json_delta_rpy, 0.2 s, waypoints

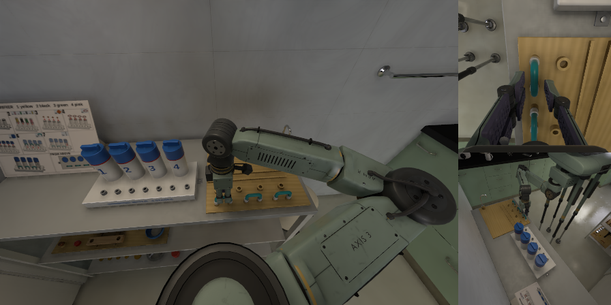R 507 -11 80, 0 0 -100, 100 0 0, 28. Base. Head -5 45. Camera 237 -7 547, 71 -6 -71, -9 -100 0

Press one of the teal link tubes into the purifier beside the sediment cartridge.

{"arm": {"position": {"x": -0.3, "y": 0.2, "z": -8.8}, "rotation": {"roll": 0.1, "pitch": -0.1, "yaw": 0.0}}, "base": {"forward": 0.0, "left": -0.1, "turn_left": 0.0}}
